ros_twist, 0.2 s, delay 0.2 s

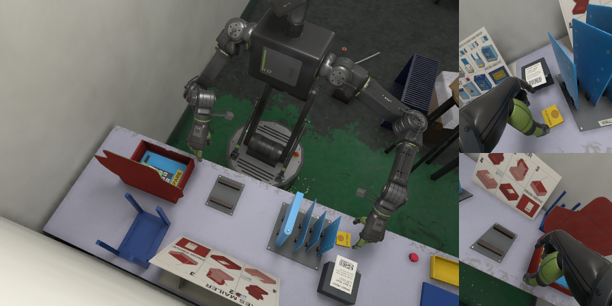R 504 -112 184, -2 10 -100, 99 10 -1, 41, tips 15 8 125, 15 86 126, 6 43 75, -10 40 66, -21 39 59. L 498 533 116, 7 -18 -98, -96 -28 -1, 53, tips 15 0 124, 15 -94 125, 7 -43 75, -10 -40 66, -21 -39 60. Base. Camera 961 244 1280, -40 -22 -89, -49 87 1

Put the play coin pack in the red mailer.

right_twist: {linear: {x: 0.000, y: 0.000, z: 0.000}, angular: {x: 0.00, y: 0.00, z: 0.00}}
right_gripper: {position: 0.041}
right_thumb: {thumb_x: 0.000, thumb_y: 0.000, thumb_z: 0.000}
right_index: {index_x: 0.000, index_y: 0.000, index_z: 0.000}
right_middle: {middle_x: 0.000, middle_y: 0.000, middle_z: 0.000}
right_ring: {ring_x: 0.000, ring_y: 0.000, ring_z: 0.000}
right_little: {little_x: 0.000, little_y: 0.000, little_z: 0.000}
left_twist: {linear: {x: -0.004, y: -0.010, z: -0.148}, angular: {x: 0.00, y: 0.00, z: 0.00}}
left_gripper: {position: 0.054}
left_thumb: {thumb_x: 0.000, thumb_y: 0.000, thumb_z: 0.000}
left_index: {index_x: 0.000, index_y: 0.000, index_z: 0.000}
left_middle: {middle_x: 0.000, middle_y: 0.000, middle_z: 0.000}
left_ring: {ring_x: 0.000, ring_y: 0.000, ring_z: 0.000}
left_little: {little_x: 0.000, little_y: 0.000, little_z: 0.000}
cmd_vel: {linear: {x: 0.000, y: 0.000}, angular: {z: 0.00}}
